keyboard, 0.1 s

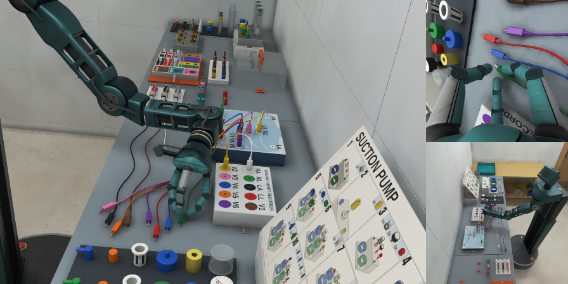R -14 669 886, -16 81 -56, 23 59 78, 22, tips 0 -19 153, 16 9 152, -17 10 152. Base. Camera 705, 4 48 88, 100 -9 0

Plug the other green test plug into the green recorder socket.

> d1 w1 q1
